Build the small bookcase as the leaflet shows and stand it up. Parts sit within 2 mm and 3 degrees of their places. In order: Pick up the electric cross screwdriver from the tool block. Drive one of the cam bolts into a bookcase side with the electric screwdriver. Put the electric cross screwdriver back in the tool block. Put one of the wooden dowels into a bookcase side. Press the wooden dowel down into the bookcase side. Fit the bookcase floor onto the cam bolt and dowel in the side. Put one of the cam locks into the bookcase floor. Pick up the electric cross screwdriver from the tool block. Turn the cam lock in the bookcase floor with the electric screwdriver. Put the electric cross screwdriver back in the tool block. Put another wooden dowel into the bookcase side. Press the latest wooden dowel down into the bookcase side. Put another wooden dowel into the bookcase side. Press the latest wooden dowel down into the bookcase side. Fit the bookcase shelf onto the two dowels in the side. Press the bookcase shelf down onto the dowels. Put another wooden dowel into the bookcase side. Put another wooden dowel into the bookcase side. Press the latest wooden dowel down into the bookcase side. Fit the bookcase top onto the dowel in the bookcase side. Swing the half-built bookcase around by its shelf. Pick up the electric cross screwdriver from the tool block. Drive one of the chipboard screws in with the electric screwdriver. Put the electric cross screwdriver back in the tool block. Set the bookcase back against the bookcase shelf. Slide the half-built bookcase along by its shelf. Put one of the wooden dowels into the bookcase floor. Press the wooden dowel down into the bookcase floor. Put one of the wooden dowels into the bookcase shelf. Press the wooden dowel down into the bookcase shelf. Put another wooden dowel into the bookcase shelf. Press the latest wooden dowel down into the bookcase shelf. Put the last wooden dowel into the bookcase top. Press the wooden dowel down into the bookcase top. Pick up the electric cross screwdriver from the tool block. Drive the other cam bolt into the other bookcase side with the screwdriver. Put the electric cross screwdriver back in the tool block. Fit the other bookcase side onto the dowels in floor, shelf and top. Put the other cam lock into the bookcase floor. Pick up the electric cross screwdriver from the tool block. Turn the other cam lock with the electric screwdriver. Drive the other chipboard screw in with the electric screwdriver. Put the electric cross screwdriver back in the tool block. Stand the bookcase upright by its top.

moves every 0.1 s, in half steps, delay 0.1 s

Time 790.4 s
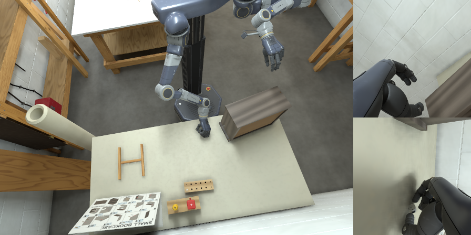C566 R521809350447572455565500424010t517530607i518564608m507544574r490540566l479539560e469722389 L610694402525586455485549586044t515483624i524424625m507423625r490460566l478461560e658667493

Rt500502500i501495500
Ri501495500
Rt500502500i501495500
Rt500503500i500495500
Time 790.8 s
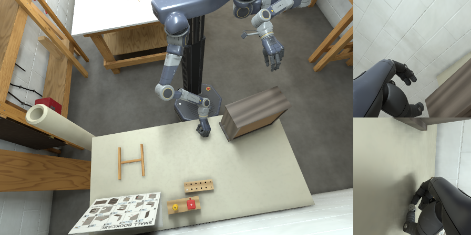C566 R521809350447572455565500424005t517532607i519559608m507544574r490540566l479539560e469722389 L610694402525586455485549586044t515483624i524424625m507423625r490460566l478461560e658667493

Rt500500499i500499499
Rt501502498i501497498m500500499r500501499l500500499
Rt501504497i501495497m500500497r500500497l500500497
Rt500503499i500497499
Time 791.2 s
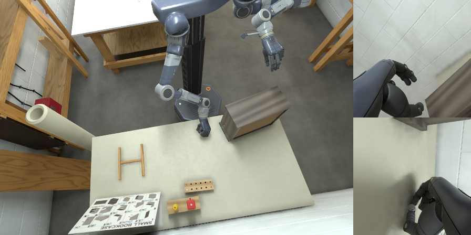C566 R521809350447572455565500424004t518533606i519558608m507544573r490540565l479539559e469722389 L610694402525586455485549586044t515483624i524424625m507423625r490460566l478461560e658667493

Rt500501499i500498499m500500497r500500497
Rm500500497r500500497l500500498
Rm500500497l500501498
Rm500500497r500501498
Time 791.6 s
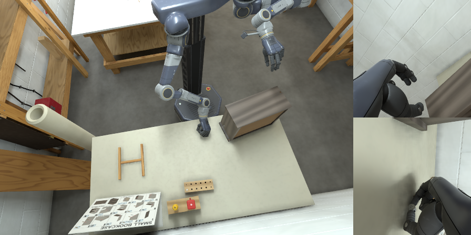C566 R521809350447572455565500424004t518533606i518558608m507544569r490540561l479539556e469722389 L610694402525586455485549586044t515483624i524424625m507423625r490460566l478461560e658667493

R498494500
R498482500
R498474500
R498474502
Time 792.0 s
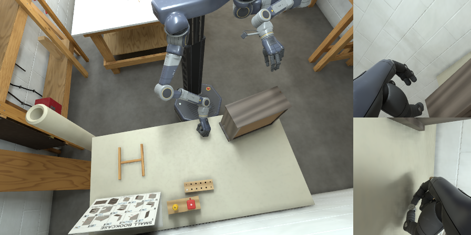C566 R521806349447572455565500424002t518533605i519557607m507544567r491541560l479540555e468720389 L610694402525586455485549586044t515483624i524424625m507423625r490460566l478461560e658667493

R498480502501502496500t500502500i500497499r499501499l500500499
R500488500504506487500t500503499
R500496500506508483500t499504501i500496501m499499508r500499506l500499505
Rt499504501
